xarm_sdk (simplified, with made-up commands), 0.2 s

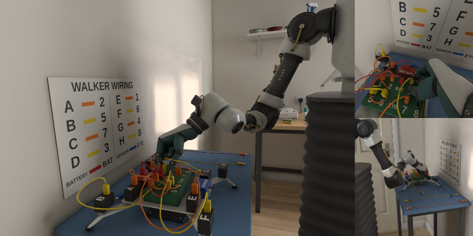R 493 -418 94, 49 13 -86, 31 -95 3, 0, tips 15 37 124, 16 58 125, 7 45 63, -10 43 56, -22 41 51. Base. Camera 883 -24 324, -74 -65 -16, -66 75 -4
arm.set_servo_cartesian([492.8, -418.2, 93.9, 178.2, -30.4, 18.7])
arm.set_gripper_position(0)
arm.move_thumb(14.8, 37.0, 123.9)
arm.move_index(16.1, 58.0, 125.4)
arm.move_middle(6.7, 45.0, 63.0)
arm.move_ring(-10.2, 42.5, 56.0)
arm.move_little(-21.8, 41.4, 51.3)
base.move(0.0, 0.0, 0.0)

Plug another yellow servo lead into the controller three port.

arm.set_servo_cartesian([492.4, -417.5, 85.8, 178.8, -30.4, 18.9])
arm.move_thumb(20.0, 70.0, 107.2)
arm.move_index(22.8, 25.2, 107.6)
arm.move_middle(6.7, 45.0, 63.2)
arm.move_ring(-10.3, 42.7, 55.6)
arm.move_little(-21.4, 41.4, 51.4)
base.move(-0.2, 0.0, 0.0)
